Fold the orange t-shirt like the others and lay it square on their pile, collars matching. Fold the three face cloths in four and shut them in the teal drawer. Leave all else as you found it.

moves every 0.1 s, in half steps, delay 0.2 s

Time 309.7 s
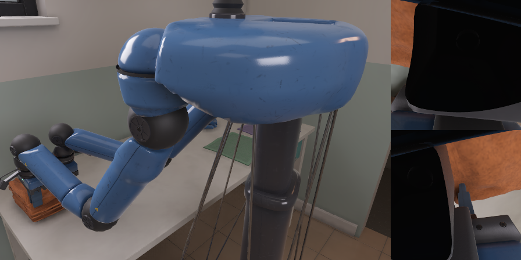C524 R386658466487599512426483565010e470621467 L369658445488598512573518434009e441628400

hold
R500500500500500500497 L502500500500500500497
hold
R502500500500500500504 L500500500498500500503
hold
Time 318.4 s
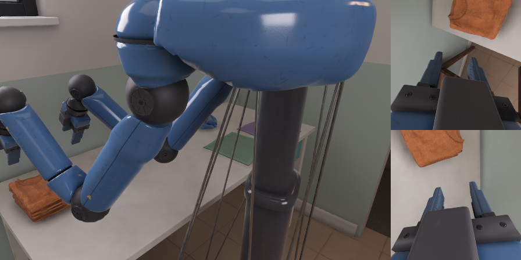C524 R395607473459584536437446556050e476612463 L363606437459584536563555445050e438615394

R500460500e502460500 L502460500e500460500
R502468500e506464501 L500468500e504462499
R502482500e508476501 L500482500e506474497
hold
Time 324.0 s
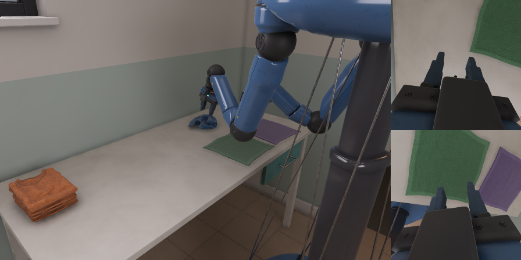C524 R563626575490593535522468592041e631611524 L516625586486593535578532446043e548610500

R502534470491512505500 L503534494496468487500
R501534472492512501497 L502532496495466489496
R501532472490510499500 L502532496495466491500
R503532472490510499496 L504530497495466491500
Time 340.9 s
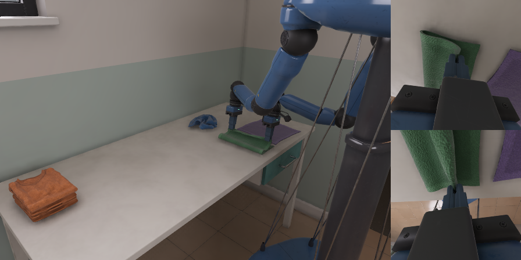C524 R596661583491599489565514575004e669615549 L554661621491599489566514574004e575601549

hold
hold
R503504506 L501504504
R507510511 L503508506498498502500
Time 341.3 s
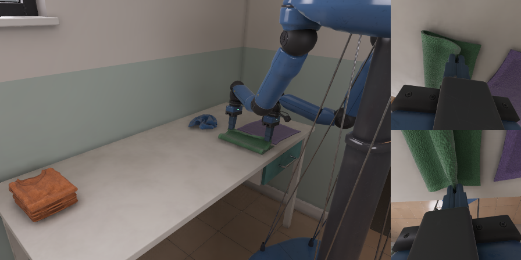C524 R596661583491599489565514575004e670615549 L553661620491599490566514574004e575601549

R506516513498498502500 L501514508
R506522513 L499520508500498502500
R504524513498498502500 L499524506500498502500
R503524508498498504500 L498524504498498504500
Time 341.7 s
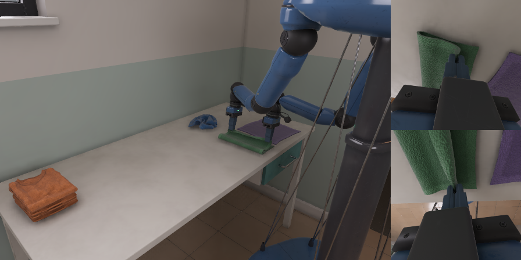C524 R597663585490599488564515575004e670615550 L554664622491599488565515575004e575599550

R500522504 L496520501
R500516502 L498514502
L498506500
hold
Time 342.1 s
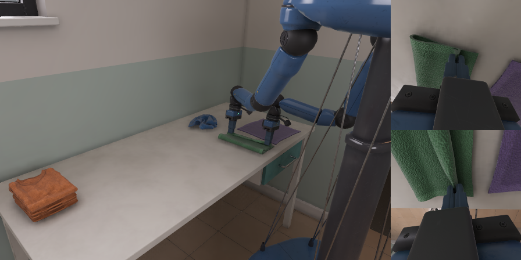C524 R597669587489599487563517575004e670615550 L553669623489599487563517575004e575598553

hold
R500500500
R500500500498500500510 L500500502500500500510
R502500502500500500506 L501500504500500500506
R505500507502500498522 L505500507502500498522
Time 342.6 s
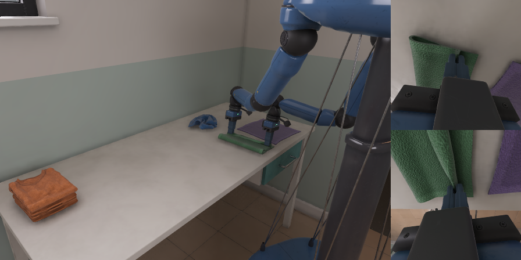C524 R597669587489599487563517575004e670615550 L553669623489599487563517575004e575598553

R509500511502502496500 L509500511504502497500
R511500511505502495526 L510500513505502495533
R511500511507500495500 L510500513507500495500
R508500513507500495522 L509500511507500495516
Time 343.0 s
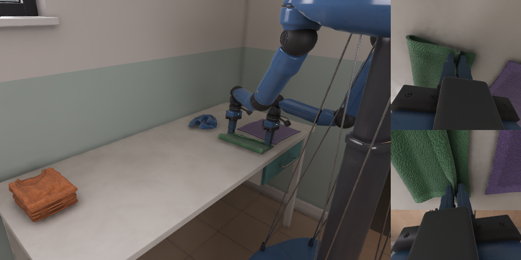C524 R598669588490599488564515575010e670615550 L554669624491599489564515575015e575597554

R507500509507500495500 L509500509505500495500
R505500507 L505498507
L502500502502500498500
hold
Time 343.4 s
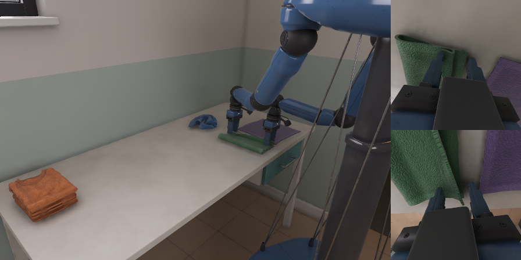C524 R601669591495600493565509576046e670615550 L556669627495600493565509576046e575597554

hold
hold
R500494500502500498500 L506498503
R502488500 L509496507
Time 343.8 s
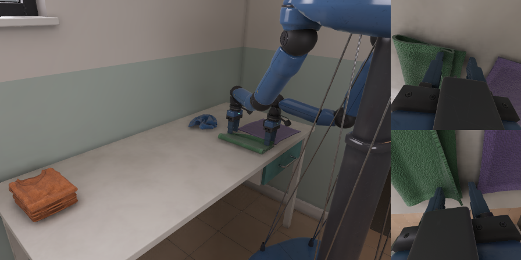C524 R601669591495600494565508576046e670615550 L556669627495600494565508576046e575597554

R502484500 L513496512502498500500
R502482500500498500500 L514496516
R504480502502498498500 L516494516
R505480507 L516492516502500500500
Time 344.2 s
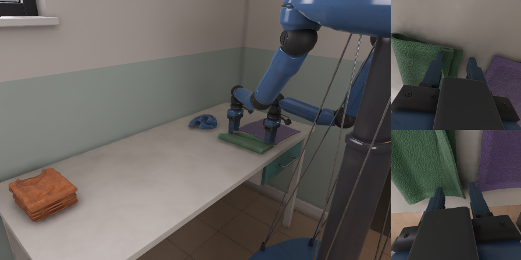C524 R601667591496600495565507576046e670615550 L558669629495600495564507576046e576596555

R509482509502500498500 L514490516504500499500
R511484511504500497497 L512488514504500497497
R513488512504500497500 L511484511504500497500
R511492511502500496500 L509482509502500496495
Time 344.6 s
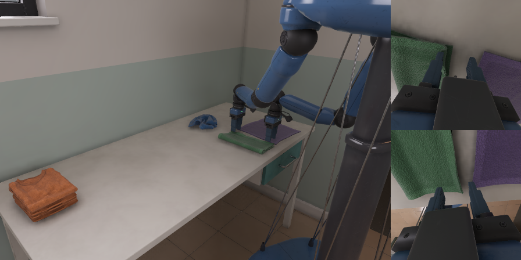C524 R602663593497600496564505577046e670615551 L562667632496600496564506577046e577595557

R510494513502500496500 L507480509502500496500
R510494513 L505478507
R509496509502500498500 L503482504502500498500
R507498507502500498497 L504488502
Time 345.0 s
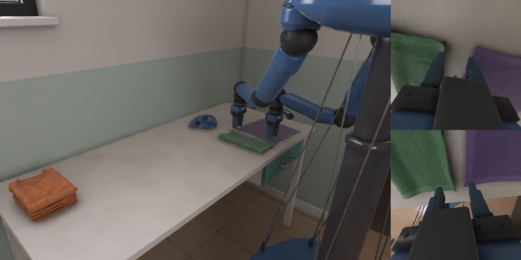C524 R605661596500600499564501577046e670615551 L564663635499600499564502577041e577594557

R504500502 L502494500
hold
hold
hold
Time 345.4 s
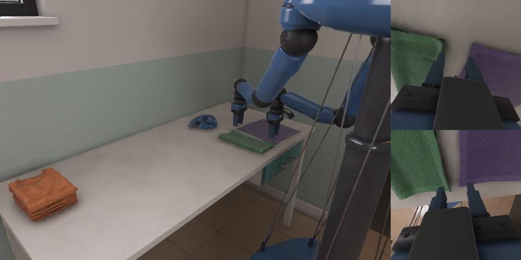C524 R606661597500600500564500577040e670615551 L564661635499600500564501577041e577595557

B502496500
B507485500
B512474500
B514471500
B511478499
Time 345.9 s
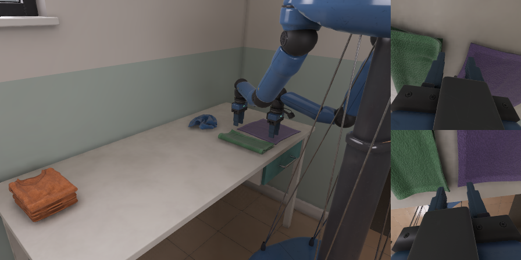C524 R608660598501600500564499577040e672615553 L566660637500600500564500577041e579595559

L502500502
hold
hold
hold
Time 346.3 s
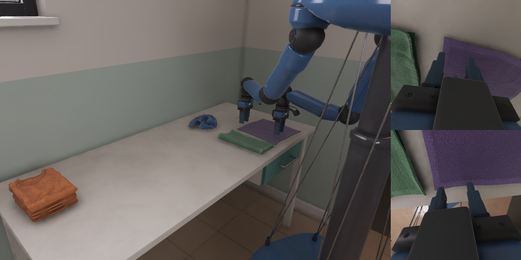C524 R617661609500600499564501576040e679615561 L575661648499600499564502576041e586595567

hold
hold
hold
hold
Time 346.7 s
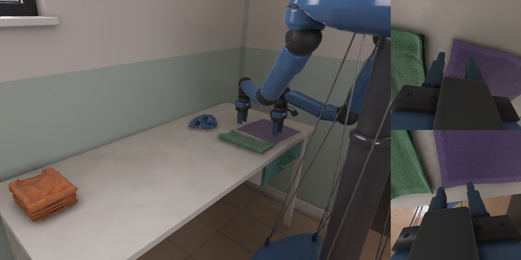C524 R614660605501600501564499577040e678615560 L572660644500600500564500577041e585595566

hold
hold
R493504493500504500497 L498504498500500500497
R489512491500510500492 L500510500500502500492
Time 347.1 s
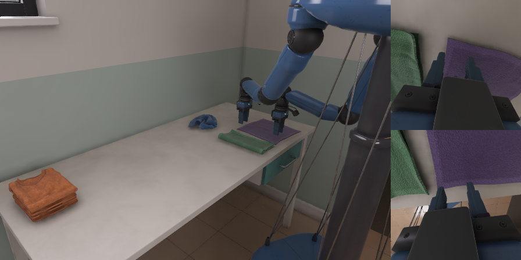C524 R615661607500600500564500577040e679615561 L573661645499600500564501577041e586595567

R487518490500516500500 L500518502
R483524488500518500490 L498524500500502498489
R483526488500516502500 L496526498
R489526489500514502500 L496526498
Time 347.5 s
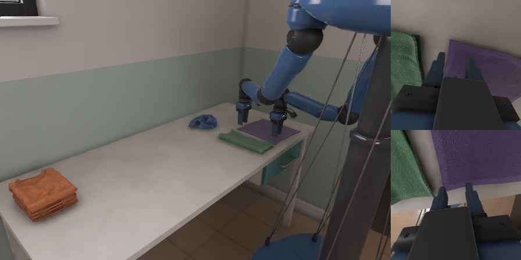C524 R613663605501600500570500572032e678615560 L573663645499600500565501576037e585594567

R495524491500510500500 L498522498
R499518496500506500500 L500516498
R500508500 L500510500
R500502500
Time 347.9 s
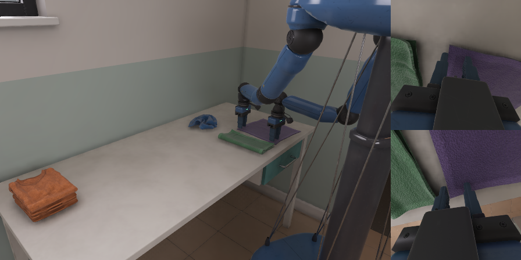C524 R610669603500600500577500564030e677614560 L572669645500600500565500576030e585594568

hold
hold
hold
hold
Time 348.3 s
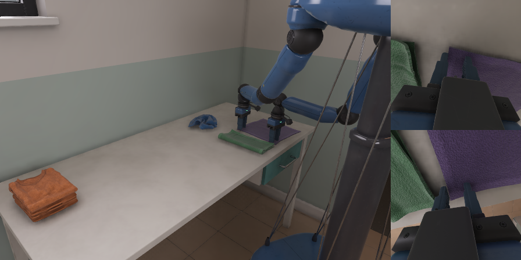C524 R610670603500600500578500563030e677614560 L572670645500600500565500576030e585593568

R502498502 L502498498
hold
hold
hold
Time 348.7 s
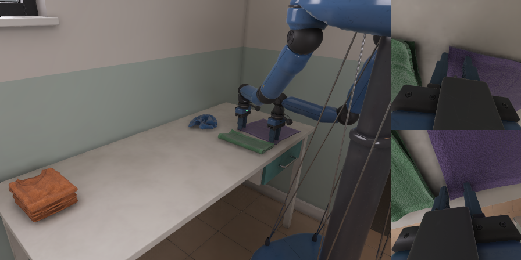C524 R610670603500600500578500563030e677614560 L572670644500600500565500576030e585594568

R500502500 L502502502
R502506500 L503508504
R504504502 L503510504
R502502502 L502508502
R500502500 L502504500
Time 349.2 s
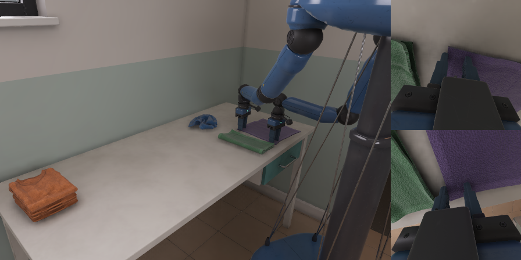C524 R610671603500600500578500563030e678614560 L573671645500600500565500576030e585593568

R500504498
R500502498500502500496 L500502500502502500496
R502502500 L500504500
R502502502 L502504500500500500500
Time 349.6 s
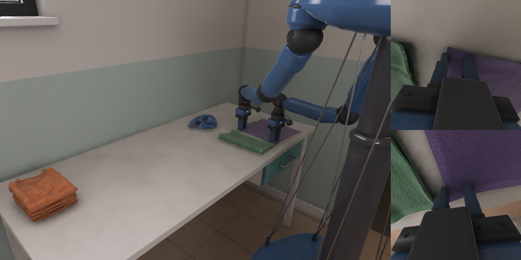C524 R610671603500600500578500563030e678614560 L573672645500600500566500575030e585592569

R500504500 L502506500
hold
R500502500 L500506500
R500504502500500500495 L500508500500500500496
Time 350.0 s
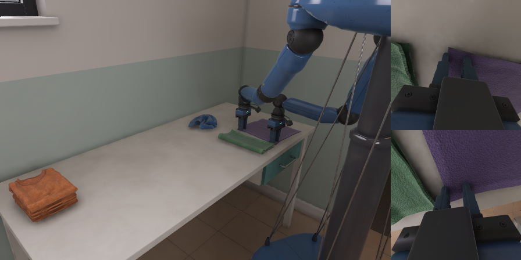C524 R611672603500600500578500562026e678615560 L573672645500600501566499575026e585592569

R502504502
R502504502 L500508500
hold
R500504502500500500497 L500508500498500500496
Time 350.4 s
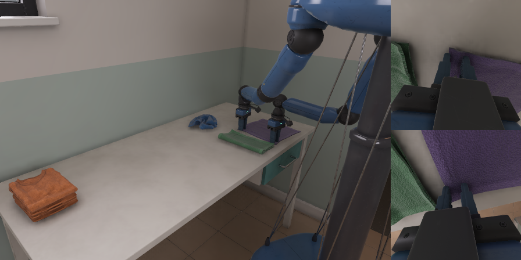C524 R611672603500600500578500562021e678614560 L573672646500600501566499575022e585592569

R502506502 L502508500
hold
hold
R502506502500498498496 L500508500500500500496
L502508500
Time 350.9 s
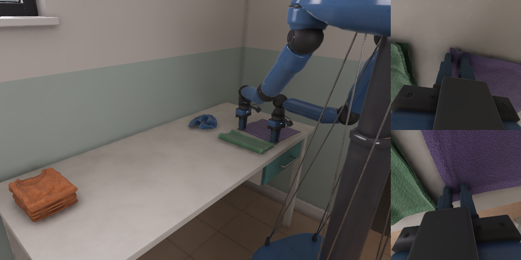C524 R611672603500600500578500562019e678615560 L573672646500600501566499575018e585591570

R502506502
hold
R502506502500500500496 L500508500498500500496
L502508500
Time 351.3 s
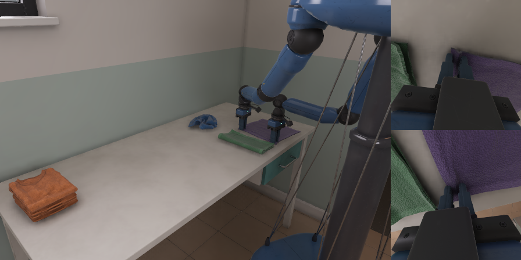C524 R611672603500600501578499563015e678615560 L573672646500600501566499575014e585592570

hold
R502506500 L500510500
R502506502498500500497 L500510500500500500497
R504506502 L502508500
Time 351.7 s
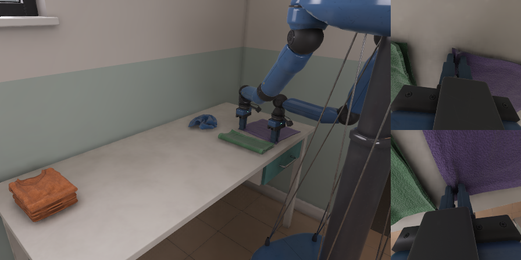C524 R611672604500600501578499563011e678615560 L573672646500600501566499575010e585591570

L502508498498500500503
hold
R502506500500500500497 L500508498500500500497
L502510500
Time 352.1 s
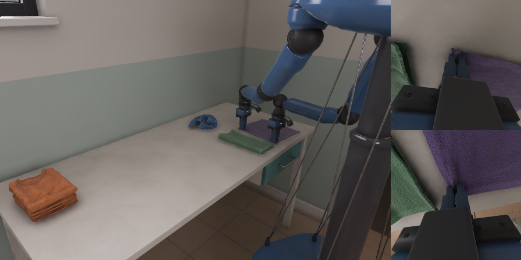C524 R611672604500600500578500563007e678615560 L574672646500600500566499575006e585591571

R502504500 L502510500498500500497
L502508500498500500504
R502506500
R502506500498502498509
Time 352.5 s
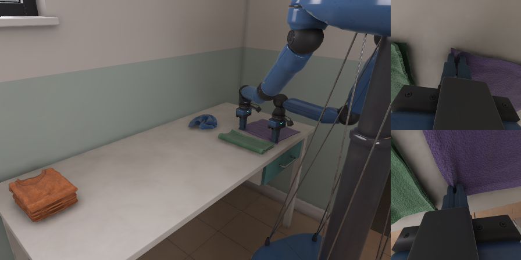C524 R611672604499600501578500563004e678615560 L574672646500600500566500575008e585591571

hold
R502508500 L500508498500500500509
R502508500500500500490 L500508498500500500490
R504506502 L502508500
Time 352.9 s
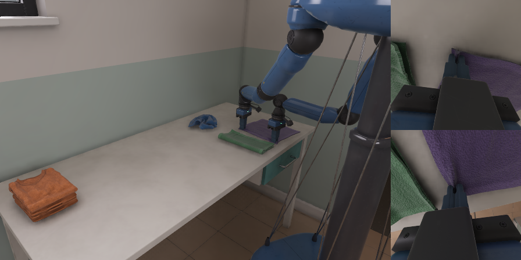C524 R611672604500600500578500563004e678615560 L574672647500600500566499575005e585590571

hold
hold
hold
hold
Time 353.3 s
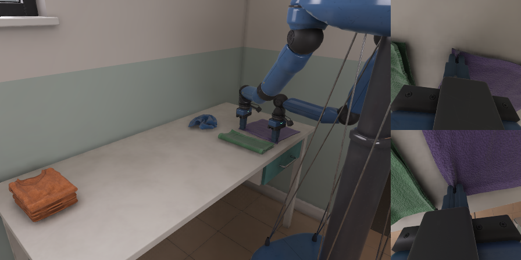C524 R612672604500600500578500563004e678615560 L574672647500600501566499575004e585591571

R502506500
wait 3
R502504500
hold
hold
R504496500498500500500 L502498500498502502500
R504488502496498501500 L504488500496504503500
R506478503496498503500 L506478503496504503500
R507468505495498505500 L507468505495504505500
